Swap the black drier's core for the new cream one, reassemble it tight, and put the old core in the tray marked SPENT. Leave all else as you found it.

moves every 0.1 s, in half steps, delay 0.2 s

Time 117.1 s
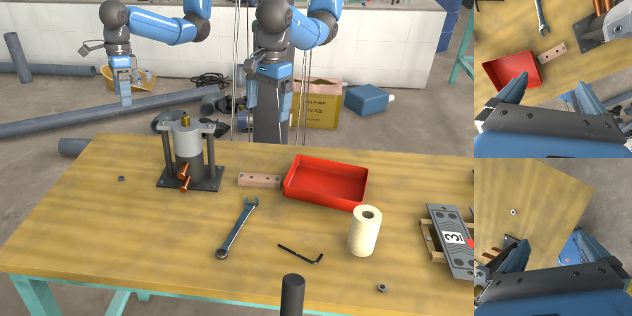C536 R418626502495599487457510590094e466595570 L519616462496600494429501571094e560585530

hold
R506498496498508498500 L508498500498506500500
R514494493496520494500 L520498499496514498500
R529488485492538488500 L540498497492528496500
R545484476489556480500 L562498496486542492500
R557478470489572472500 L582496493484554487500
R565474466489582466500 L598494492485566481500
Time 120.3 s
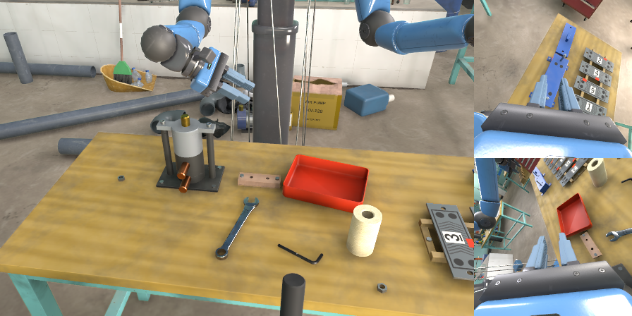C536 R511601457585552506467563430026e469581532 L677607457570572499506493400026e601584527

hold
L500498500
L500498500500500500500
hold
hold
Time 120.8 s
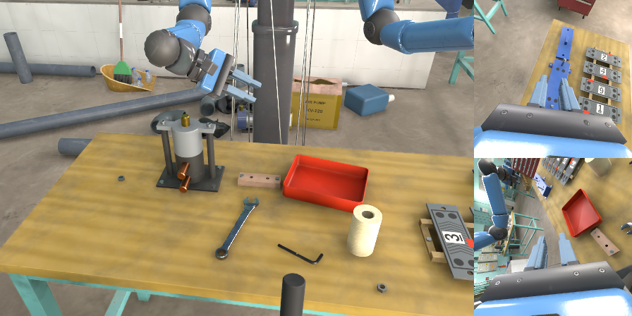C536 R512600456586550508465571439026e470580531 L679607457571571500500500400026e603583526

B501498496
B504494486
B507487473
L492496498 B510480460
B512474448
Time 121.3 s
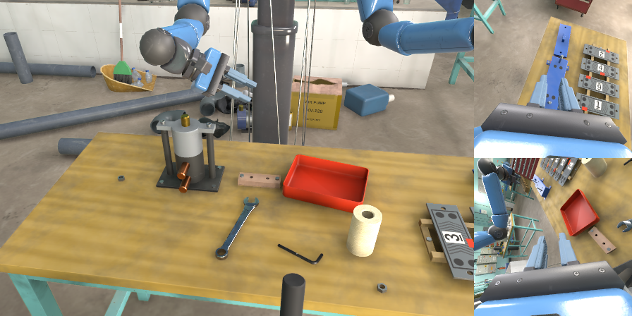C536 R505600456586550504462570440026e464580532 L672608450570571497496500400026e597583522

B515470439
B516467433
B516465429
B516465426
B516466427
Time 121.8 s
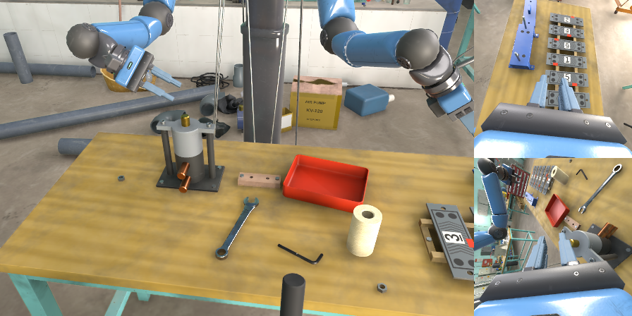C536 R454600461585550484449571451026e434580545 L614607416568571481473500404026e560583504

B516467432
B515470438
B513474446
B510479456
B507485468
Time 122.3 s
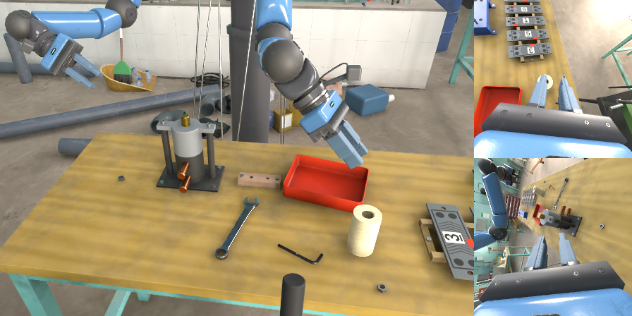C536 R404600480579550463439571465026e406580566 L548607396561570465450500414026e518583495

B504492482
hold
hold
L506504496
hold
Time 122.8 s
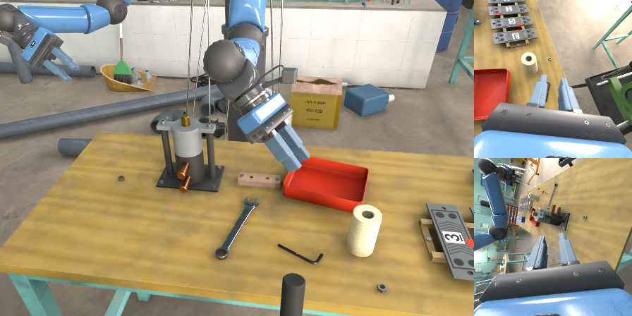C536 R393600488576550458437571469026e400580573 L532607395559571461444500417026e508583495

hold
hold
hold
hold
hold
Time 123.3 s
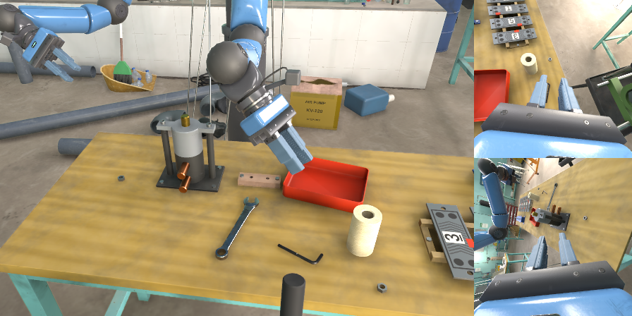C536 R393600487576550458437571469026e400580573 L532607394559571461444500417026e508583495

hold
L500516500
L498534500
L496560502
L496584500
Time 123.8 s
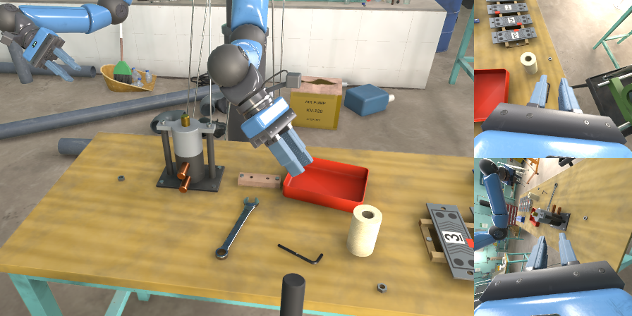C536 R394600487576550458436571469026e400580573 L532611394559571461444500417026e508584495

L496604500
L496610500500502500500
L496606500
L496592500
L498562500
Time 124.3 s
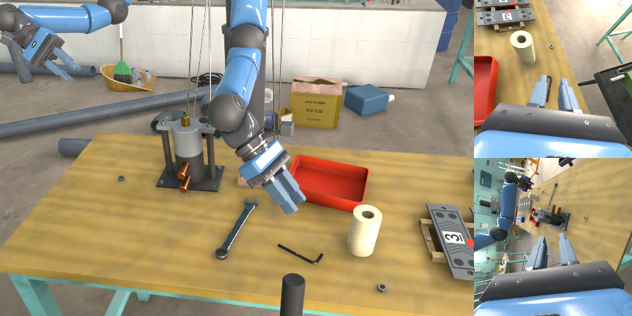C536 R394600487576550458436571469026e400580573 L531638394559571461444501417026e507584495

L498536502
R498498502500502500500 L500520502
L500510500
hold
R502500500
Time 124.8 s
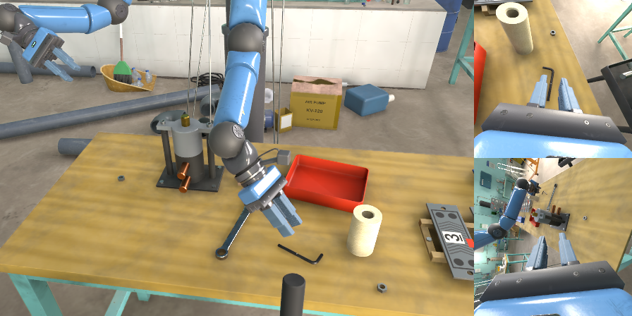C536 R393600487576550458436571470026e400580573 L531649394559571460444500417026e507582492

hold
hold
L500502500
R500508502e500508500 L500510500e502510502
R500522500e500522500 L502520500e502524502
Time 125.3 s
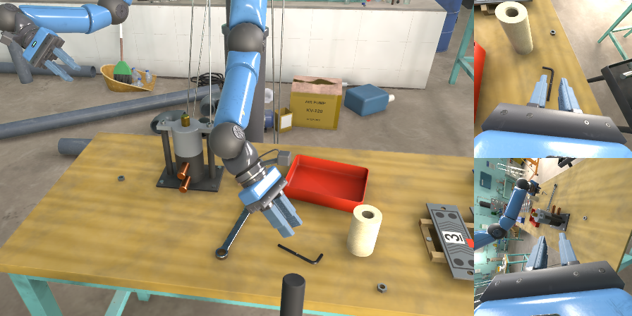C536 R393600487576550458436571470026e400580573 L531649394559571460444500417026e507582492

R500528500e500528500 L502526502e502530504
R500518500e500520500 L500520500e500522502
R500506500
hold
hold
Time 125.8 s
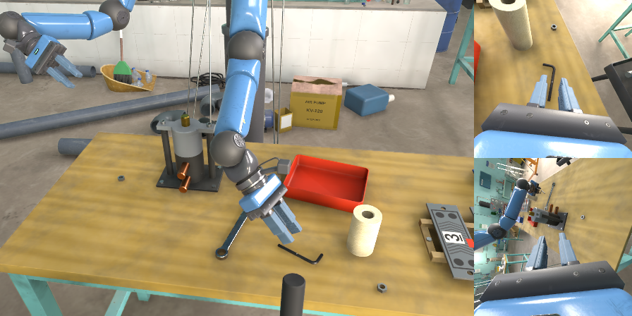C536 R393605487576550458436571470026e400585573 L531654394559571460444500417026e507587492

hold
hold
L500510500500502500500
L500522498500504502500
L502526498500504502500
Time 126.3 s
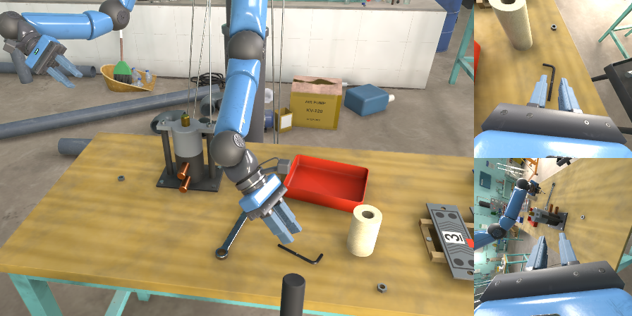C536 R393605487576550458436571470026e400585573 L531655394558571460443500418026e507587492

L500526500500504500500
L500522500
L500518500500502500500
L500516500
L500516502
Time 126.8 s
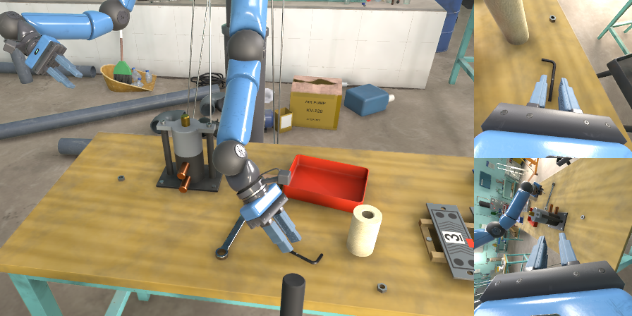C536 R393605487576550458436571470026e400585573 L531661393557571458441500419026e507585490

hold
L500502500
L500500500
L500500500500500500474
hold
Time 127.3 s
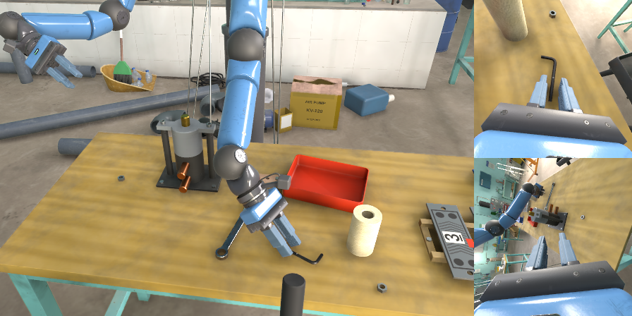C536 R393605487576550458436571470026e400585573 L531664394557571458441500419026e507584488

hold
hold
hold
hold
hold
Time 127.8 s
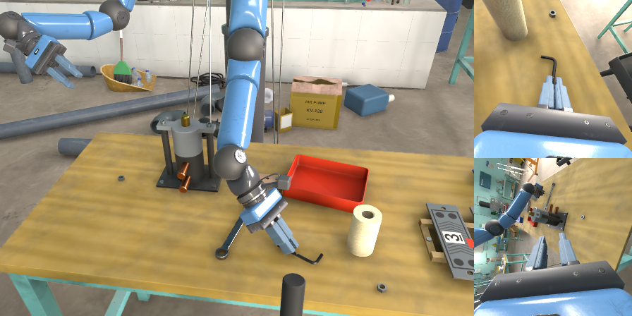C536 R393605487576550458436571470026e400585573 L531664393557571458441500419006e507584488

hold
R500496500 L500494502
R500484500e500484500 L500484502e500486502
R500474502e500472500 L500474500e500470498
R500474502e500472500 L500472500e500470498
R502486502e500484500 L502486502e500486500
hold
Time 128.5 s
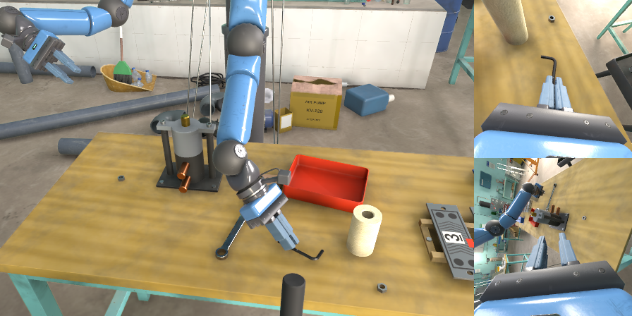C536 R393600487576550458436571470026e400580573 L531659393557571458441500419006e507580488

R500500500 L500500500
hold
hold
R502498498 L500482502
R506498496 L500462502
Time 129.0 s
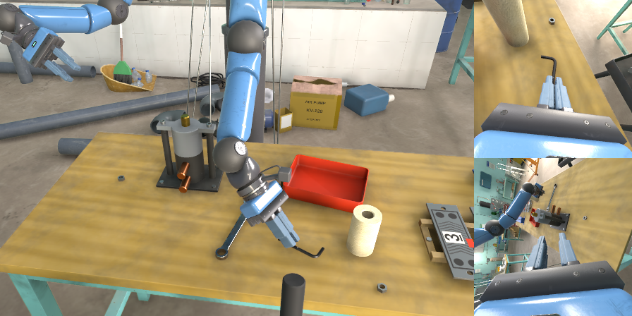C536 R393600487576550458436571470026e400580573 L531659393557571458441500419006e507579488

R508500496 L500446502
R506500496 L500434500
R506500496 L500428500
R506498494 L498430504498500500500
R506498494 L486434511494504500500
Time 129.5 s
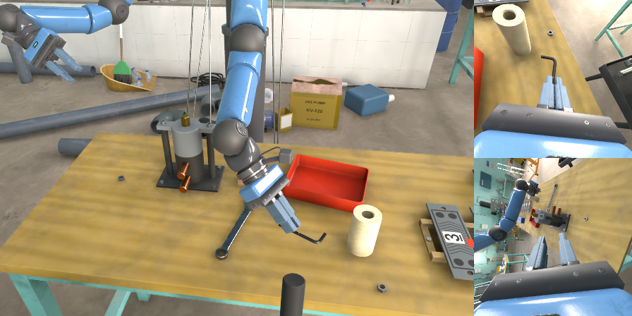C536 R395600486576550458436571470026e401580572 L531644394556571458441500420006e508584496

R506498494 L471438523492508498500
R506500496 L446446542484514497500
R508500494 L424456559478518499500
R510498492 L413462569476522499500
R510498492 L411462571476524501500
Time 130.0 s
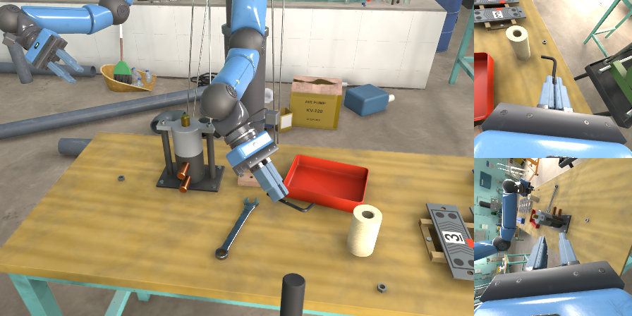C536 R397600484576550458436571470026e401580571 L519628402552565445433491426006e507592513

R512500490 L411462571476526501500
R514500489 L409464569478528501500
R514498487 L407466569480528503500
R514498487 L407464571482530503500
R512500488 L407464573482532505500
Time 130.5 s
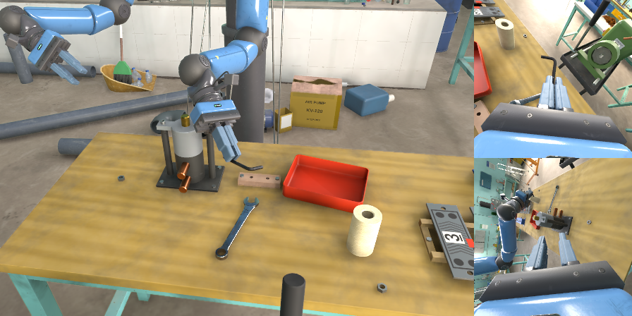C536 R401600481576550458436571470026e403580570 L492617424532551420416476451006e512596538

R512500490 L405464573484532505500
R510498490 L405464573484534505500
R508498492 L405466573486534507500
R508498494 L403466575486534509500
R506500494 L403464575486536509500
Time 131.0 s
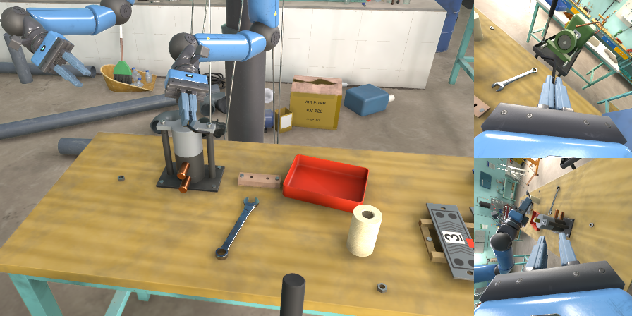C536 R404600478576550458436571470026e404579569 L467606444503539408408466482006e524595550

R504500496 L403464577488536510500
R504500496 L401464576488536510500
R504500496500498498500 L401464576488534510500
R504500496 L403466579490534512500
R504498496 L401464578490532514500
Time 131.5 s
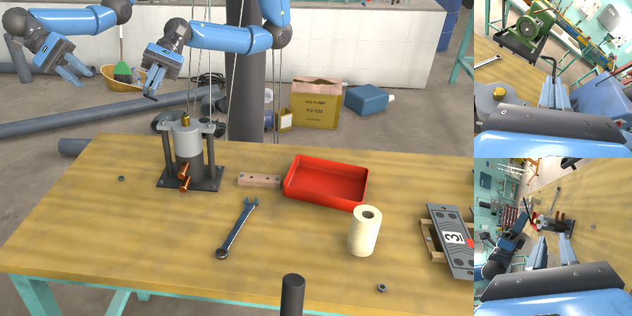C536 R405600477576550458437571469026e404579568 L443597463474528408410458513006e531594548

R504498496 L403466577490532514500
R504500498 L413482571492528512500
R504500500 L428500559494524510500
L453528538496516506500
R502500498 L477550515498508504500
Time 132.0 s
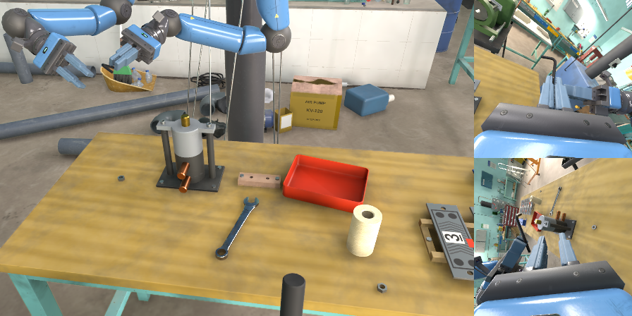C536 R406600476576549458437571469026e404579567 L420591483448516416422451539006e529595542

L486560499
R502498498 L486560490
R502498498 L488546492
L494532496
R502500500 L498520500
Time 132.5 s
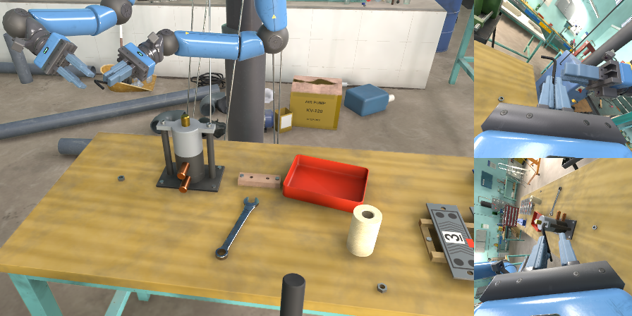C536 R406600476576549458437571469026e404579567 L415606483445514418424450542006e527595542

R502500500 L500512502
L502506502
L502502500
hold
hold
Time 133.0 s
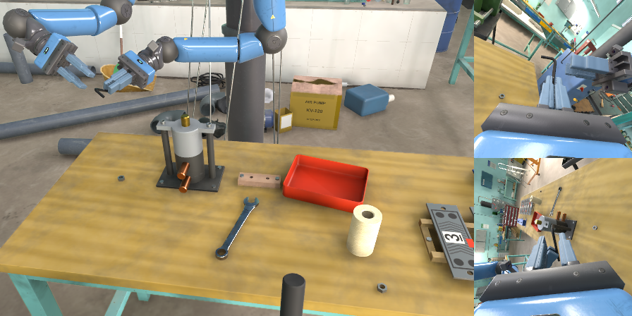C536 R407600475576549458437571469026e404579567 L415608483445514418424450542006e526595542

hold
hold
hold
L500498500
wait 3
B497501504
B489506515
R502498502 L502498502 B478512530
B467518544
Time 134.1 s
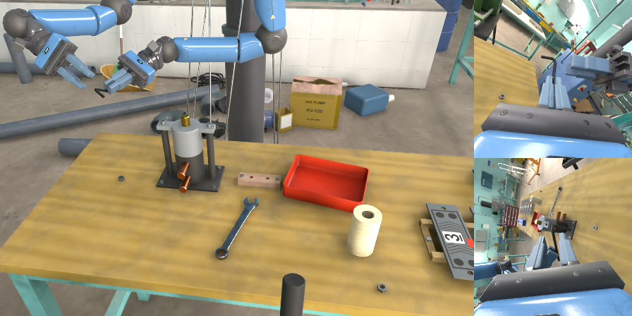C536 R408600475577549459438571469026e407579566 L416608482446515417424450541006e529595544

B460521553
B457522557
B458521556
B463519550
B472515538
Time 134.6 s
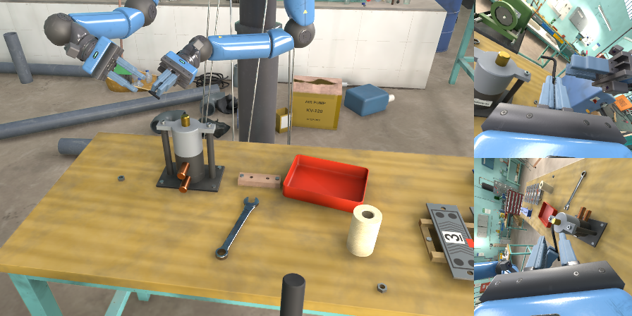C536 R453600471583550474444571458026e435579561 L459608480462514409418450527006e559595562

B483509524
hold
hold
hold
hold
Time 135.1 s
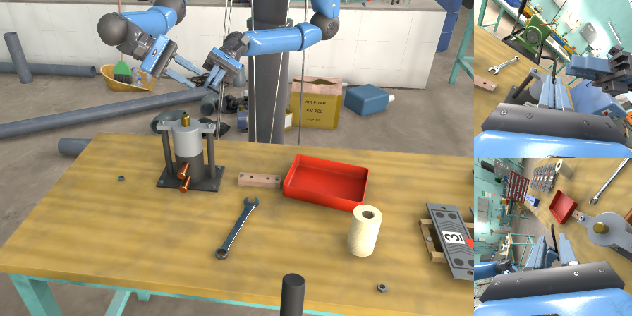C536 R476599474585550482448571452026e446579560 L482608483471514405415450519006e570595571

hold
hold
R518504503 B500500500
R524514497498502500500
R524520493
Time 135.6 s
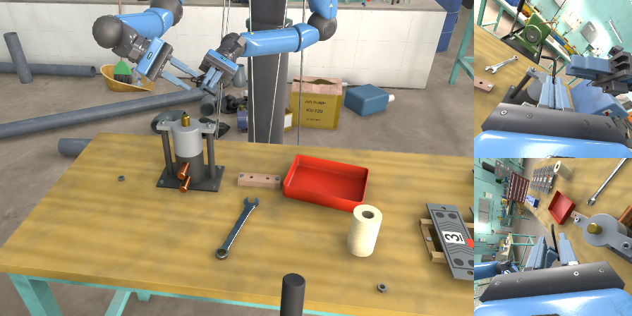C536 R475600473585549482449571452026e446579560 L481608482471514405415450518006e570595571

R522518493
R524514495
R524510497
R516506501
hold
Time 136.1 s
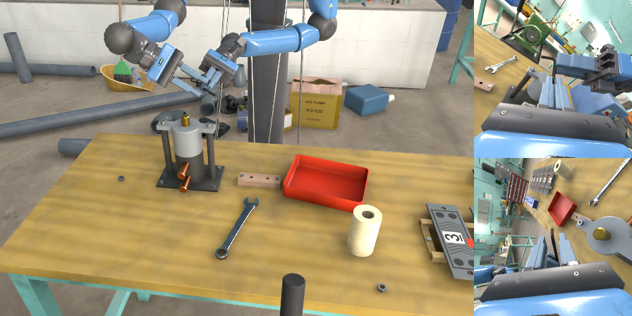C536 R481604471585549481448571452026e449580560 L480608482471515405415450518006e570595571

R498500500
R498500498500500500474
hold
R500498500
hold
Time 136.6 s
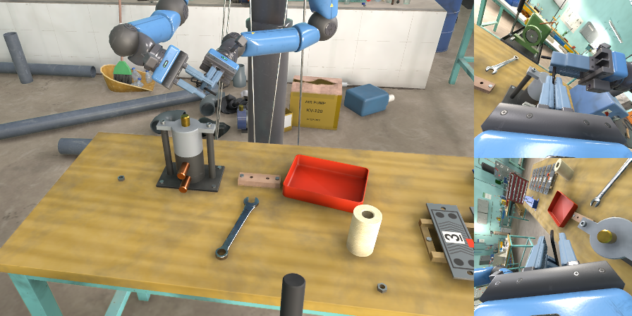C536 R483605471585549481448571452026e450580560 L480608482471514405415450518006e570595571

hold
hold
hold
hold
L500500500500500500518
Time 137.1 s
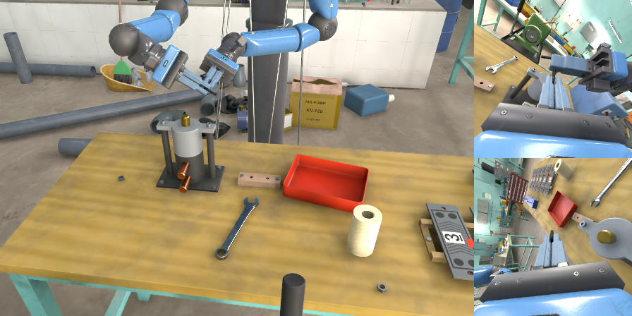C536 R483605471585549481448571452005e450580560 L480608482471514405415450518006e570595571

hold
hold
hold
hold
hold
hold
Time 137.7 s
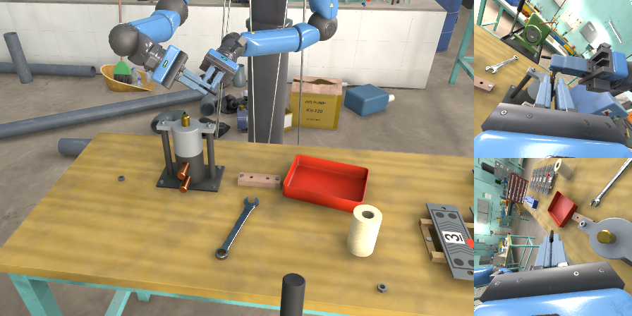C536 R483605471585549481448571452005e450580560 L480608482471515405415450518024e570595571

hold
L502498508
L507496522
L519496525504498498500
L534496513512492496500
R500500500498500508500 L553502486524486493500
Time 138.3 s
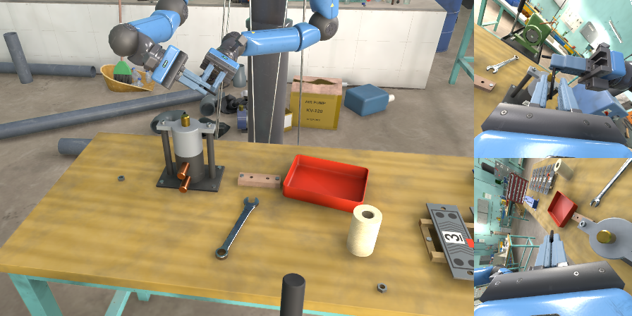C536 R483605471585549481448571452005e450580560 L481608485471515405415450518024e573595572

R500504498493498520500 L572510457538480489500
R500508496491494534500 L580512437548480490500
R500508494486492548500 L581512429550486494500
R498508492484492555500 L579510427548494498500
R498508492484494557500 L577506425544502502500
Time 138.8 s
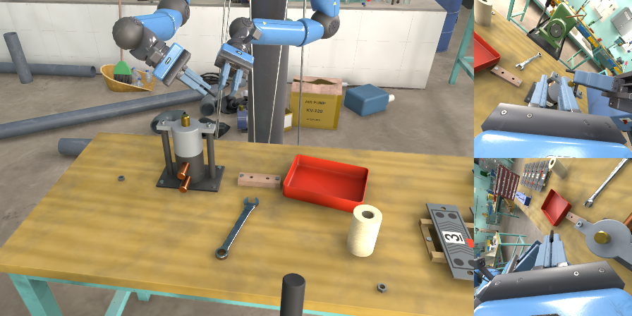C536 R483606470571567480435553445005e453580560 L501610474488551415411457487024e569595574

R496506492484494555500 L573504427540512507500
R496506492486494556500 L571504426534520513500
R496504490486494558500 L565502430523524515500
R496502490486494558500 L556498438515528517500
R494504492488494556500 L544496454509524514500
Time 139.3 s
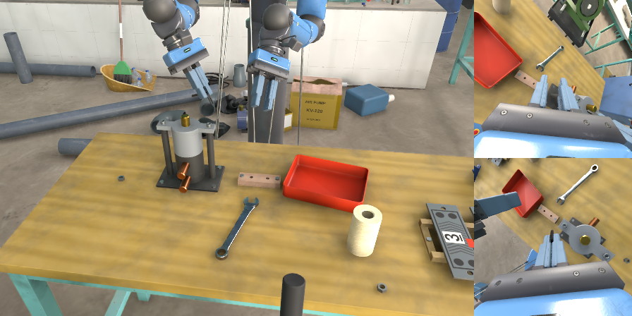C536 R482608468534590472423510437005e462580561 L519612455476574437412456482024e557596561

R494508494490496550500 L531496469504518510500
R496514496493498536500 L517498483502510506500
R496520498497500518500
R496520500
R498514500
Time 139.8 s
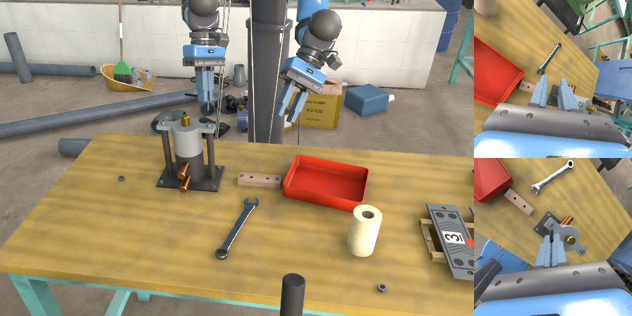C536 R481611466495593464430472435005e470581562 L528611445458574448415448494024e557595551

hold
hold
R502500502
hold
hold
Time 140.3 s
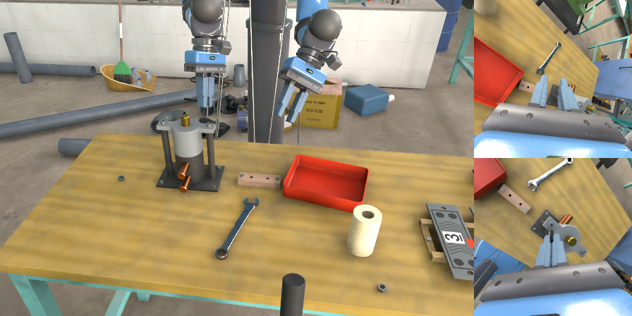C536 R481613466495593464430471435005e470581562 L528611445459574447415448494024e557595551

hold
R500506494
R503510486
R505512482
R507510484
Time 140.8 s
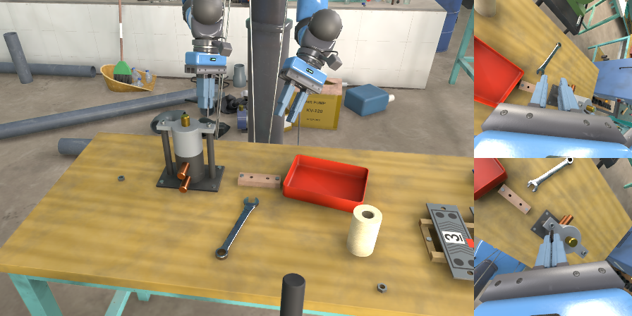C536 R481615465495593465430471435005e470580561 L528611446459574447415448494024e557595551

R504510492
R500508498
R500508502
R500508502
R500510504
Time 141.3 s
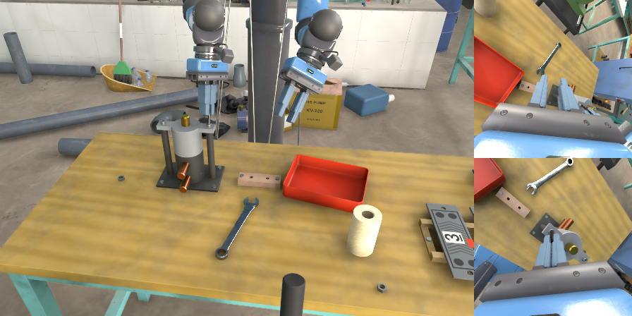C536 R482617462495593464430471435005e470580560 L528611446459574447415448494024e557595551

R500510506
R502510508
R502510508506500500500
R500504502516500499500
R498504500528500495500
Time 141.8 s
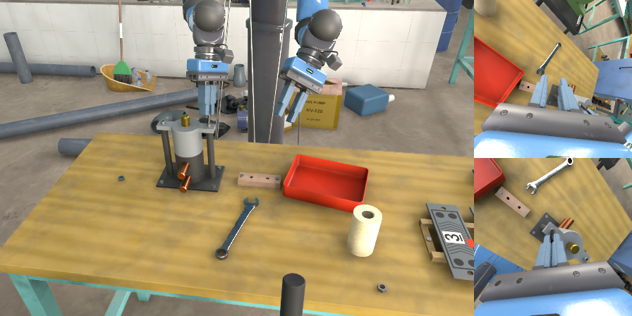C536 R482617463494593464430471435005e470580561 L528611446459574447415448494024e557595551

R498504498534500495500
R500504496534498495500
R500504494534496495500
R500504492530492497500
R498506494518488499500
